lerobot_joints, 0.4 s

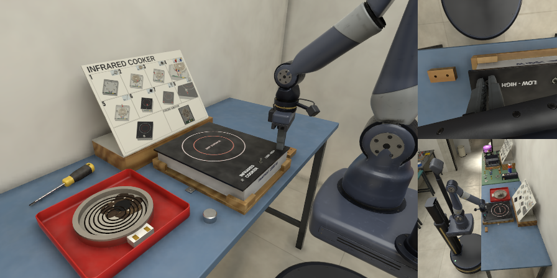R joints -2 11 121 0 48 -10, 326 12 77, -1 0 -100, -21 98 0, 7. Torso joints 461. Base. Camera 41 719 466, 57 -69 -45, -77 -63 0
{"j1.pos": -2.2, "j2.pos": 10.7, "j3.pos": 121.2, "j4.pos": 0.3, "j5.pos": 48.5, "j6.pos": -10.0, "grip.pos": 7, "t1.pos": 461.0, "forward.pos": 0.0, "left.pos": 0.0, "turn_left.pos": 0.0}

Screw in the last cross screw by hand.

{"j1.pos": -2.3, "j2.pos": 10.6, "j3.pos": 121.4, "j4.pos": 0.0, "j5.pos": 48.2, "j6.pos": 38.9, "grip.pos": 0, "t1.pos": 460.9, "forward.pos": 0.0, "left.pos": -0.1, "turn_left.pos": 0.0}
